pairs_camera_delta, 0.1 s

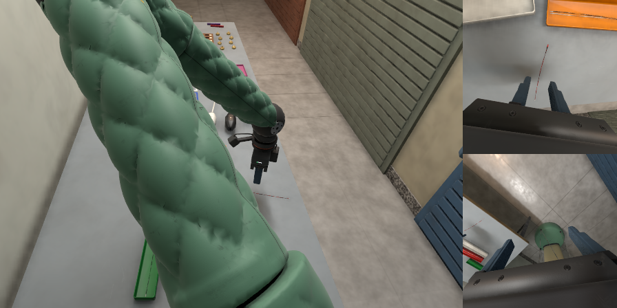R 523 15 576, -5 73 68, 89 34 -30, 110. L 82 63 898, -5 73 68, 22 -66 72, 36. Camera 751, 5 -72 -69

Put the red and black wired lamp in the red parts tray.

R: position x=+0 y=+0 z=+0 rotation rx=+0.1 ry=+0.0 rz=+0.0 | L: position x=+5 y=-2 z=+2 rotation rx=+0.4 ry=-0.7 rz=-0.5
